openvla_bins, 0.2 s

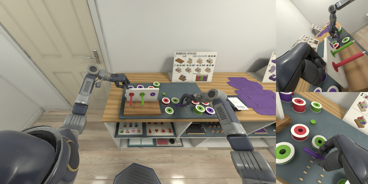R 342 96 711, -27 74 62, -14 -67 73, 8, tips 14 35 125, 24 57 126, 6 58 125, -10 41 58, -21 40 53. L -78 -30 655, 44 60 67, -89 37 25, 0, tips 21 -44 80, 17 -51 125, 6 -44 74, -10 -40 66, -22 -39 60. Base. Head 14 45. Camera 629, 0 -70 -71

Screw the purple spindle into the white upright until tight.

123 125 121 115 107 141 2 128 128 128 128 128 128 128 128 128 128 128 128 128 128 127 128 128 128 128 128 128 0 128 128 128 128 128 128 128 128 128 128 128 128 128 128 128 128 128 128 128 128
